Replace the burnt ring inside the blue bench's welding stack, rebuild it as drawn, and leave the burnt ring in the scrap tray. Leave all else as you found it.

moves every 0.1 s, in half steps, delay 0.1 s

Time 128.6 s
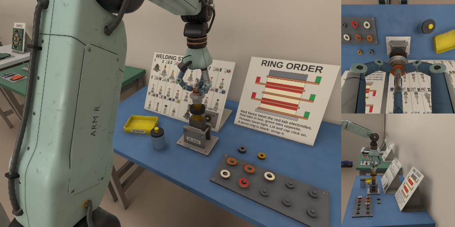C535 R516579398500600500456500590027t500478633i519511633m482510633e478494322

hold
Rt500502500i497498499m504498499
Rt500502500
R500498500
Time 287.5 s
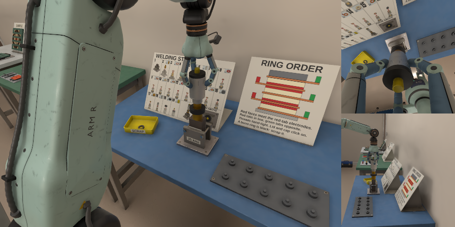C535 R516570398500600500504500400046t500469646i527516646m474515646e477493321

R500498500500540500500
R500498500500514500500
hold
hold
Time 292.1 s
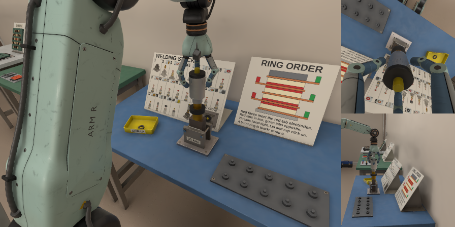C535 R516570398501600500420500559062t500461647i534520647m466520647e477493321

R498500500t500506500i496497500m504498500
Rt500506500i496497500m504497500
Rt500506500i496498500m504497500
Rt500500499i495498500m501499500
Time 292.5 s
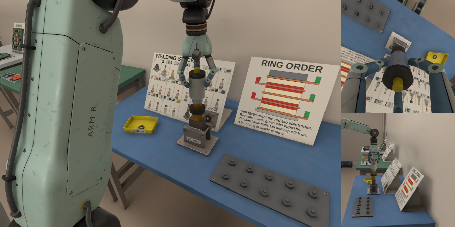C535 R516570398501600500420501560051t500467647i529517647m471517647e477493321

Rt500508497i492495497m508495497
R500502500t500520492i477487489m523486489
Rt500532486i465480479m536480479
Rt500533484i463479476m538478476
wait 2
R500498500500516500500i464478476
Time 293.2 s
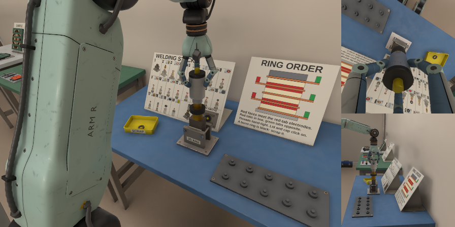C535 R516570398501600500420501560046t500469646i527516646m473517646e477493321

R500498500500544500500
R500498500500574500500
R500498500500594500500
R500498500500604500500
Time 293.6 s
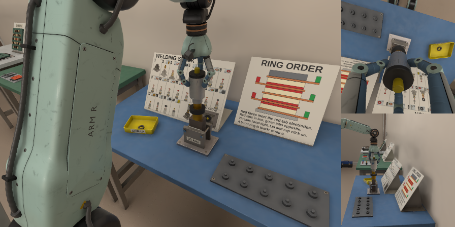C535 R516570398500600500443501582046t500469646i527515646m473517646e477493321

R500498500502608500500i463479476m536476477
R500498500502608500500
R500500500500608500500
R500500500500610500500
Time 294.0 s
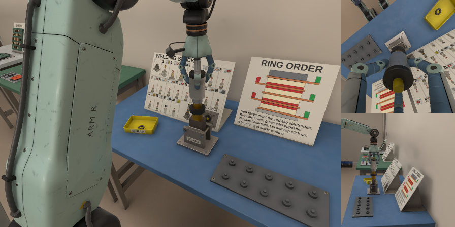C535 R515570398500600500519500598046t500469646i527515646m473517646e477493321

R500498500500610498500
R500498500500600498500
R500500500500586500500
R500498500500560500500m535475477
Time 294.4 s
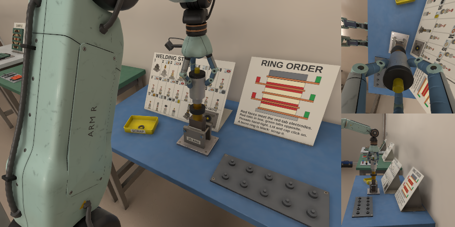C535 R515570398500600500584500555046t500469646i527515646m474517646e477493321

R500498500500526500500
Ri460482476m533473477
hold
Ri459484476m531471477
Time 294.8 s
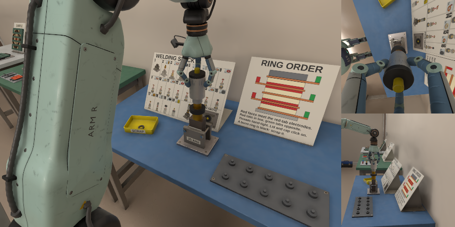C535 R516570398500600500595500531046t500469646i529513646m476519646e477493321

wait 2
Rt500517494i477491491m518486491
Rt500501500i500499500m501500500
R500496500t500498500i502501500m498501500
R500494502t500496500i503502500m497501500
R500488502500500500500t500490500i507506500m491503500
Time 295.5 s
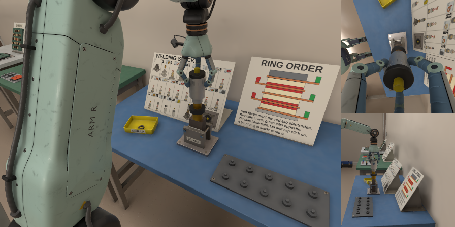C535 R516570398500600500595500531050t500468647i531514647m474521646e477493321

R500478500500498500500t500476500i517513500m477509500
R500454498500492500500t500477500i518513500m477509500
R500430500500488500500t500485500m484506500
R498410500500486500500i506505500m494502500
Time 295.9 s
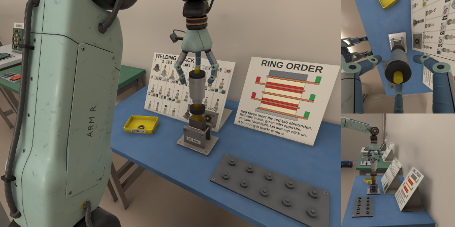C535 R516564398500600500594500534088t500447647i544524647m456527647e477493320

R496404496500482500500
R487412481500470500500
R476424463500456500500
R461442442498442500500
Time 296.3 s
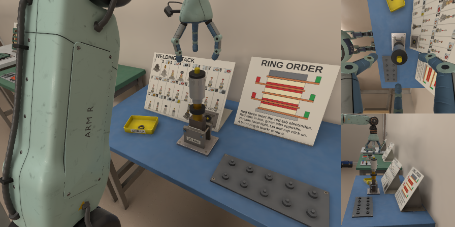C535 R514542395500600501585500552100t500442647i550529647m450529647e474490316

R450462427498434500500
R450472427498436500500
R457478438498444502500
R470486456498460502500
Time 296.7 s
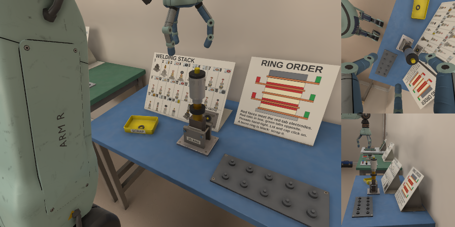C535 R505535382501600501557499582100t500442647i550529647m450529647e468485303

R483494475500476502500
R493498488
R498498496498498500500
hold
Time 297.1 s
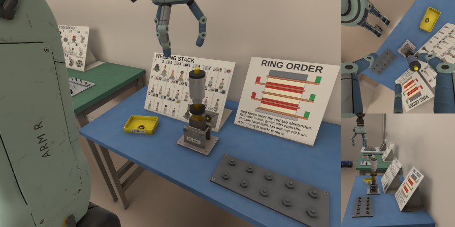C535 R500532375500600501538499592100t500442647i550529647m450529647e465483296

hold
hold
hold
hold
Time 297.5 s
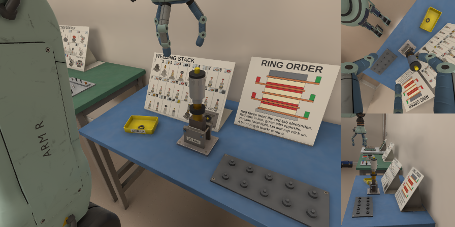C535 R500532375500600500538500592100t500442647i550529647m450529647e465483297

hold
hold
hold
hold
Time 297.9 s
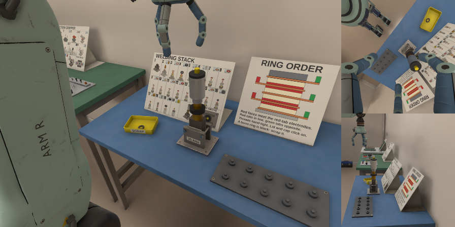C535 R500532375500600500538500592100t500442647i550529647m450529647e465483297

hold
hold
hold
hold
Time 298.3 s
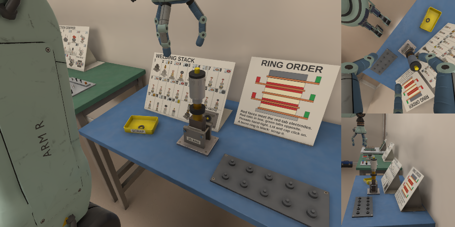C535 R500532375500600500538500592100t500442647i550529647m450529647e465483297

done
